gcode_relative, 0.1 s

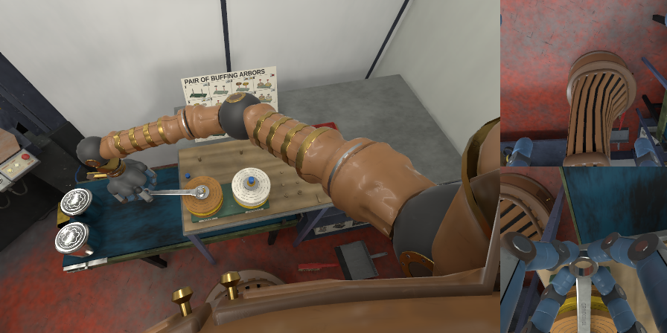R 562 246 155, -2 -11 -99, 48 -88 9, 24, tips 0 -20 177, 20 -1 177, 2 23 178, -23 -1 178. L -32 668 359, 0 0 -100, 82 58 0, 195, tips 0 110 179, 110 0 179, 0 -110 179, -110 0 179. Base. Head -17 60. Camera 100 -13 989, 47 -15 -87, -29 -96 0

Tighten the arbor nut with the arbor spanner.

T1 G91 G1 X16.1 Y-6.4 Z-0.1 A0.2 B-0.2 C-5.1 S8.5
